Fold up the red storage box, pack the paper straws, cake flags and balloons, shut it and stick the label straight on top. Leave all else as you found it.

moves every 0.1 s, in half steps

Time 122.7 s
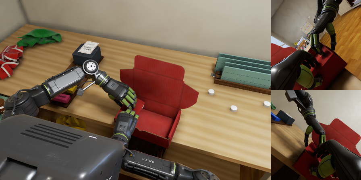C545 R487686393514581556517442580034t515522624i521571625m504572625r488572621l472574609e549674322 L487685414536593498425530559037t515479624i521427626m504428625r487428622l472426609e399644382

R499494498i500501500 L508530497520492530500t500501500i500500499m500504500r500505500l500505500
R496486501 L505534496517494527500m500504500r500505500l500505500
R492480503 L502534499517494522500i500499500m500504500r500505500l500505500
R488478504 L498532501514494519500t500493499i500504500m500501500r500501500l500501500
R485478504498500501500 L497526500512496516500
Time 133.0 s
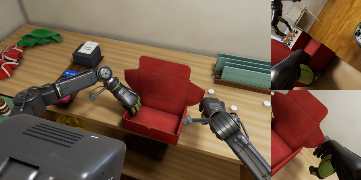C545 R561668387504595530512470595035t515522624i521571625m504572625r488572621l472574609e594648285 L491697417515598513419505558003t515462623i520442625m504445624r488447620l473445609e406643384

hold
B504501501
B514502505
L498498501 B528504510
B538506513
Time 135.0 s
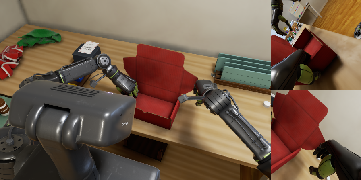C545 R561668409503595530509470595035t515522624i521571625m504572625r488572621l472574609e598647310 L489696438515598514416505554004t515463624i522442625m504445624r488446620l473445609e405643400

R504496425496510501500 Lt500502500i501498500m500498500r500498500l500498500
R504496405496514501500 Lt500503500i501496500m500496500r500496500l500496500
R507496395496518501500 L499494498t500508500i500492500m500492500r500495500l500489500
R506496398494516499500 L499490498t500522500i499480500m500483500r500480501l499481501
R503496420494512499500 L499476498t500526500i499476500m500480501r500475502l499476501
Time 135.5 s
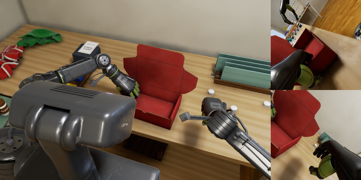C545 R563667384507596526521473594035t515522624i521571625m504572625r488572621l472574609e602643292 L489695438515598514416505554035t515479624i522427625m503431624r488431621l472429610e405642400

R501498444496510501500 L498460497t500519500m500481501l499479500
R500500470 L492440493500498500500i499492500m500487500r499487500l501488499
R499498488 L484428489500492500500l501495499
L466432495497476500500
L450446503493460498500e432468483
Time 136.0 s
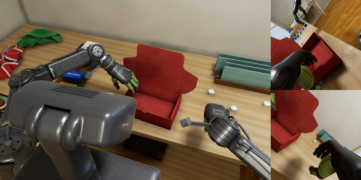C545 R563667378507597524525475594035t515522624i521571625m504572625r488572621l472574609e603640286 L484679437513598515410505543063t515492624i521414625m503414625r487413622l473412609e399636400

L437462512492446496500
L429472518492438496500
L427478522492434496500
L427480522492434496500
L426482528492434496500
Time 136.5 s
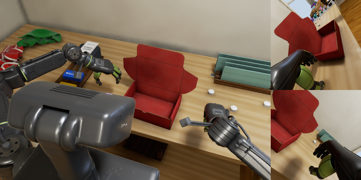C545 R563667378507597524524475594035t515522624i521571625m504572625r488572621l472574609e603640286 L465673442508599514402510486063t515493624i521414625m503414625r487413622l473412609e378630391

L422482536492434496500
L417488549492438496500e460482473
L411494561493442498500
L409498568493444498500
L410500570493446498500
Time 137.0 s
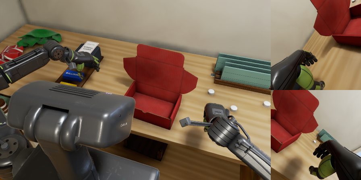C545 R563667379507597524524475594035t515522624i521571625m504572625r488572621l472574609e603640286 L441671458504599510425510435063t515493624i521414625m503414625r487413622l473412609e368627383

L409498572493446498500
R500498497 L411498571493446498500
L411502568494446499500e509494506
L419508562496452498500e514494512
L441522549497464500500
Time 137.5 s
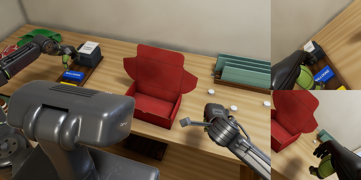C545 R563667378507597524524475594035t515522624i521571625m504572625r488572621l472574609e603640286 L418673476502600506464506407063t515493624i521414625m503414625r487413622l473412609e369626384

L464542532498478501500
L485544516500488500500
L496536505
L502518499
hold
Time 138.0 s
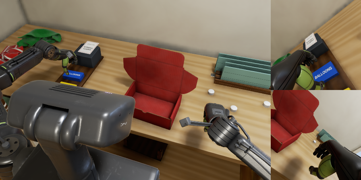C545 R563667378507597524524475594035t515522624i521571625m504572625r488572621l472574609e603640286 L415682479502600506471506404063t515493624i521414625m503414625r487413622l473412609e371629386

L500498497
hold
hold
hold
R502498499
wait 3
L504516499
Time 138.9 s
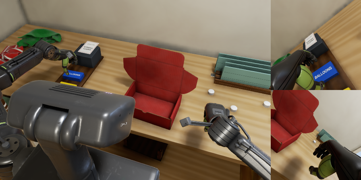C545 R563667379507597524524475594035t515522624i521571625m504572625r488572621l472574609e603640286 L415682479502600506471506404063t515493624i521414625m503414625r487413622l473412609e371630386

L507534500
L507544500
L506540501
L503534500
L500526500
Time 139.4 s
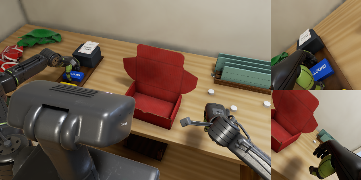C545 R563667379507597524524475594035t515522624i521571625m504572625r488572621l472574609e603640286 L416693480501600506471506404063t515493624i521414625m503414625r487413622l473412609e373633387

L500512497
L500502497
hold
hold
Lt500493501i500505500m501505501r500505500l500502500
hold
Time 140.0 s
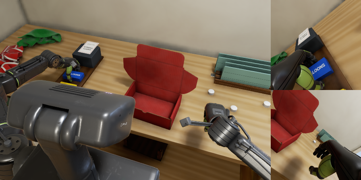C545 R563667379507597524524475594035t515522624i521571625m504572625r488572621l472574609e603640286 L416695480502600506471506404057t515489624i521417625m504416625r487416622l473413610e374634387

Lt500494500i500505500m500505500r500505500l499503500
Lt500496500i500505500m500505500r500505500l499503500
Lt500497500i500505500m500505500r500505500l500503500
Lt500497500i500505500m500505500r500505500l500503499
Lt500500499i500501500m500501500r500506500l500505500
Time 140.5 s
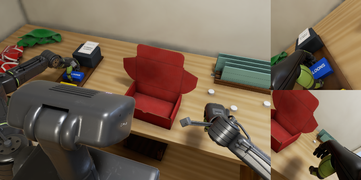C545 R563667379507597524524475594035t515522624i521571625m504572625r488572621l472574609e603640286 L416695480502600506471506404047t515485625i521423626m504423626r487423622l473419609e374634387

Lt500495499i500501499l500507500
Lt500489499i500503500m500501500r500501500
Lt500488499i500505499m500502499r500503499
hold
Lt500489499i500508499m500505499l500502500
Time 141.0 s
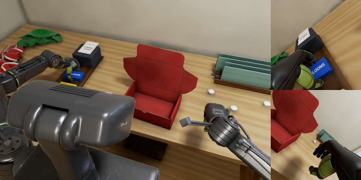C545 R563667379507597524524475594035t515522624i521571625m504572625r488572621l472574609e603640286 L416695480502600506471506404045t516484624i521423625m504423625r487425622l473425609e374634387

hold
Lt499488498m500503499
Lr501502500
hold
L500496497
L500486497
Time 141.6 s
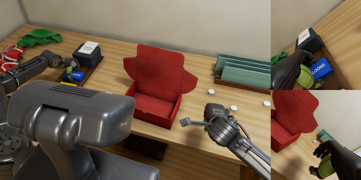C545 R563667379507597524524475594035t515522624i521571625m504572625r488572621l472574609e603640286 L416695480502600506471506404045t515484624i521424625m504424625r487424622l473426609e373634387

L498472497
L492452493e490478497
Re502498499 L486440491
L484438492
L487448492
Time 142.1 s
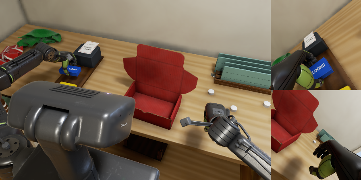C545 R563666379507597524524475594035t515522624i521571625m504572625r488572621l472574609e603639286 L413683479501600506471506404045t515484624i521424625m504424625r488424622l473426609e371629385

L494472495
hold
hold
hold
L518494484
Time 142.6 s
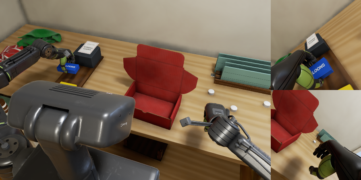C545 R563667379507597524524475594035t515522624i521571625m504572625r488572621l472574609e603639286 L413680478502600506471506404045t515484624i521424625m504424625r488424622l473426609e370628385

L541490467
L565486449
L582482436
L592480429
L593482428
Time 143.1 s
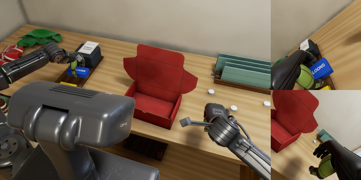C545 R563667378507597524524475594035t515522624i521571625m504572625r488572621l472574609e603639286 L430676465501600506471506404045t515484624i521424625m504424625r488424622l473426609e369627384

L596482428
L596480428e530490523
L596482428e539486529
L597484430t501488498i499506499m500503500e549486533
L599490439500504500500e556490535
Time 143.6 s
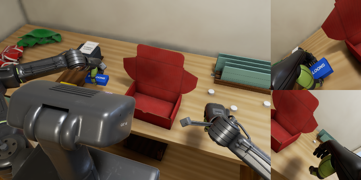C545 R563667379507597524524475594035t515522624i521571625m504572625r488572621l472574609e603639286 L456672447501600506471506404045t515484624i521424625m504424625r488424622l473426609e377625390

L605492444500506500500
L606494448500508500500
L606498451502510499500
L607498453502510499500e585498531
L609498452502510499500e592494526
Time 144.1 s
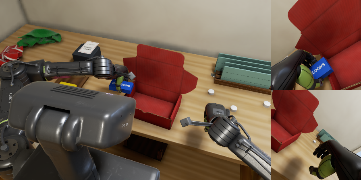C545 R563667379507597524524475594035t515522624i521571625m504572625r488572621l472574609e603639286 L486672433502600507464507407045t516484624i521424625m504424625r488425622l473426609e398624400

L609498452503510498500e597494520
L606502451502510499500e600498513
L599502459502508499500
L594516465502506499500
L580534478502504499500
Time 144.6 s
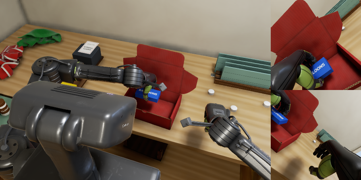C545 R563667378507597524524475594035t515522624i521571625m504572625r488572621l472574609e603639286 L514673422503600509457509410045t516484624i521424625m504424625r488425622l473426609e424624403

L567550490t499488498
L549562499
L535566504e541534492
L518564507e522534493
L505554506e509528496
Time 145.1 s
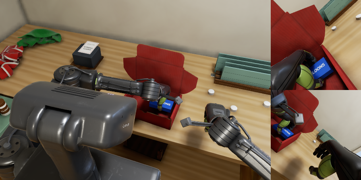C545 R563667378507597524525475594035t515522624i521571625m504572625r488572621l472574609e603640286 L527690422503600509456509411045t516484624i521424625m504424625r488425622l473426609e438633402

L500538503
L498520501
L497506500
hold
hold
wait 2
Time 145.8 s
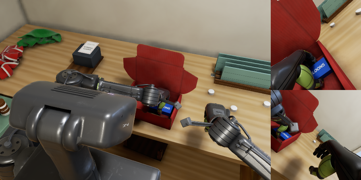C545 R563667378507597524524475594035t515522624i521571625m504572625r488572621l472574609e603639286 L527696422504600509456510411045t516484624i521424625m504424625r488425622l473426609e438636401

hold
L497498500
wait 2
Lt499494500i500503500m500501500r500501500
L497496500t500499500i500501500m500501500r500501500
Lt500502500i500498500m500498500r500498500l500498500
Lt500504500i500496500m500496500r500495500l500495500
Lt500506500i500493500m500492500r500491500l500490500
Lt500504500m500494500
